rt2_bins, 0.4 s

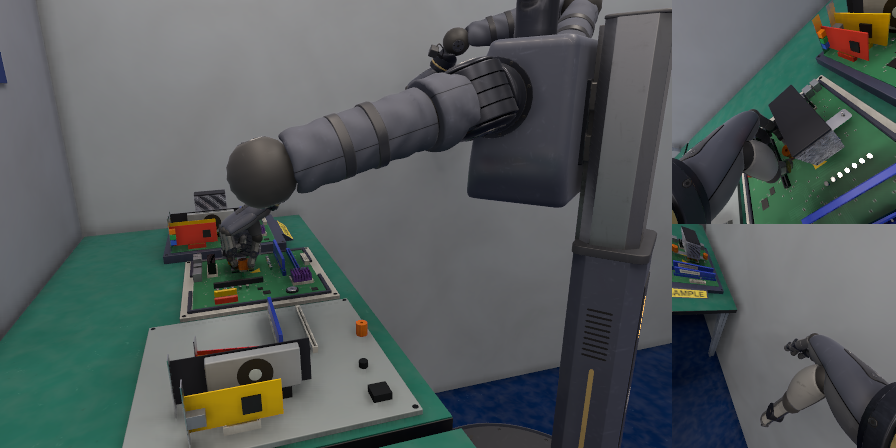R 461 -353 293, 0 0 -100, 100 0 0, 96, tips 15 -12 123, 21 106 124, 4 106 125, -13 107 122, -28 104 102. L 518 313 40, 0 0 -100, -68 -73 0, 9, tips 10 -30 124, 21 -64 126, 6 -44 70, -10 -41 62, -22 -40 56. Base. Camera -202 921 388, 59 -76 -29, -80 -60 -3

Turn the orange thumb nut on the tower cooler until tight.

0 128 128 128 128 128 128 0 128 128 128 128 128 128 128 128 128 128 128 128 128 128 128 128 128 128 128 128 128 248 133 125 128 124 131 128 128 128 131 128 129 130 129 129 130 128 128 128
